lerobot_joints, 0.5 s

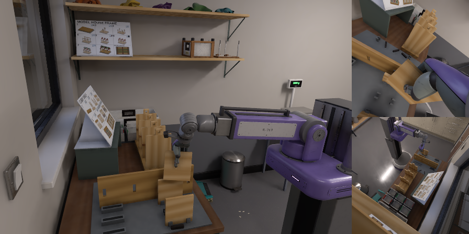R joints 6 94 41 -25 -89 91, 594 -123 229, 11 19 -98, -9 -97 -20, 5, tips 16 39 122, 21 59 122, 4 58 122, -13 56 119, -28 60 108. Torso joints 710. Base. Camera 863 775 757, -27 -91 -31, -96 27 3
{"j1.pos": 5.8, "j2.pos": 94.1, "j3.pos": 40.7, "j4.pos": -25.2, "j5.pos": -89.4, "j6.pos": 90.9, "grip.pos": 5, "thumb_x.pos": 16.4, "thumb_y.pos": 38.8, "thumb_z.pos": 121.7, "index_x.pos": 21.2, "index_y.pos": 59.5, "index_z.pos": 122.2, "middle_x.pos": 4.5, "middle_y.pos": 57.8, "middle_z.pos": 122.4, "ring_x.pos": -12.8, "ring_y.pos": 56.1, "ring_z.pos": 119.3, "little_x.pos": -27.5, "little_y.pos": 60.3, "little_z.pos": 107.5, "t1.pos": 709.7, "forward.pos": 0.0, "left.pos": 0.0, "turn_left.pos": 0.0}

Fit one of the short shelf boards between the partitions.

{"j1.pos": 24.4, "j2.pos": 101.3, "j3.pos": 22.6, "j4.pos": -8.5, "j5.pos": -89.5, "j6.pos": 84.5, "grip.pos": 0, "thumb_x.pos": 17.1, "thumb_y.pos": 55.4, "thumb_z.pos": 114.7, "index_x.pos": 20.8, "index_y.pos": 51.6, "index_z.pos": 120.2, "middle_x.pos": 4.7, "middle_y.pos": 52.0, "middle_z.pos": 119.9, "ring_x.pos": -11.8, "ring_y.pos": 53.1, "ring_z.pos": 118.3, "little_x.pos": -27.6, "little_y.pos": 60.3, "little_z.pos": 107.5, "t1.pos": 709.7, "forward.pos": 0.0, "left.pos": 0.1, "turn_left.pos": 0.0}
